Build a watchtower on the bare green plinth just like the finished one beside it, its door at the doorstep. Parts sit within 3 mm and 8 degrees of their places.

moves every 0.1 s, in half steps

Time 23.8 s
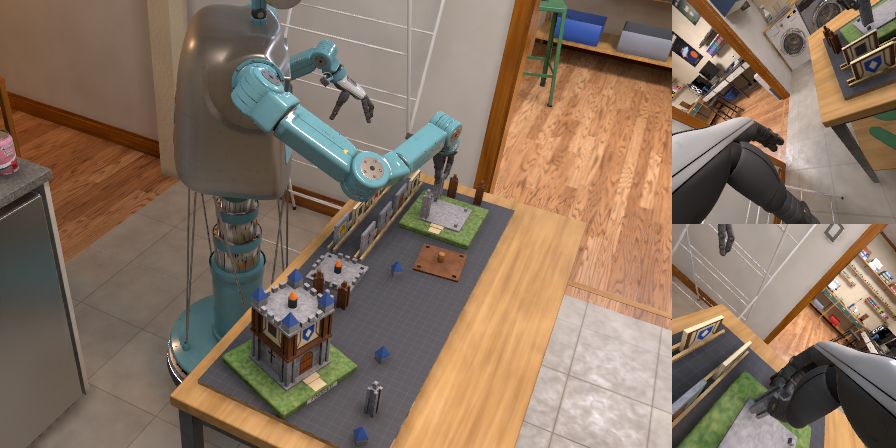C535 R591739648500600500546500589016t515532624i523564625m506563625e532700576 L531742736496600500401496491096t515512623i521394624m504394625e451725763

hold
hold
R498500499502498501500
R499502497504496500500
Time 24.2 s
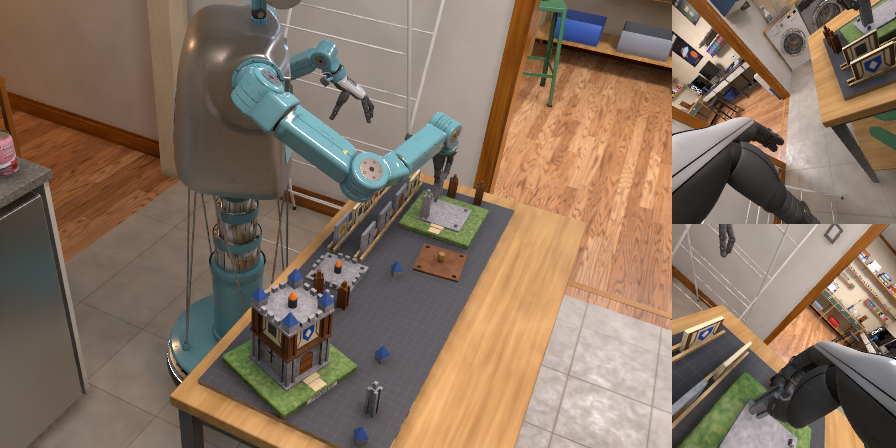C535 R591739648500600501545499589016t515532624i523564625m506563625e532701576 L531742736496600500401496491096t515512623i521394624m504394625e451725763

R499504497
R499508497502498501500
R500510500500498500500
R500510500
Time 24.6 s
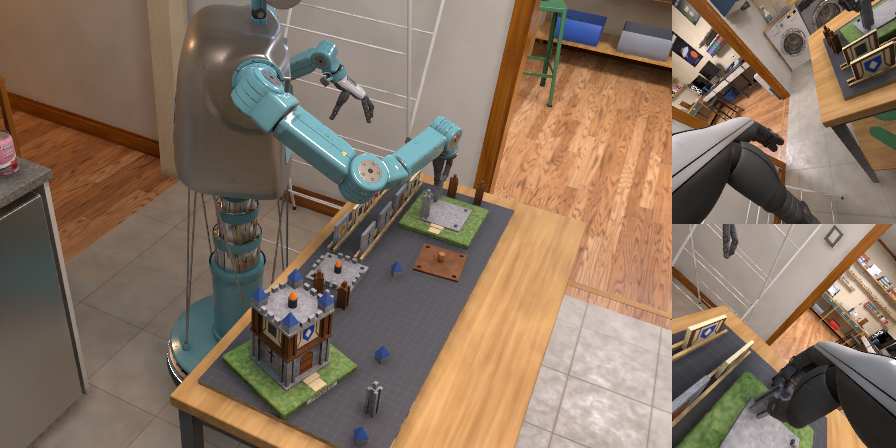C535 R591741648500600502544498590016t515532624i523564625m506563625e531702575 L531742736496600500401496491096t515512623i521394624m504394625e451725763

R500510500
R500510500
R499510502
R499510502
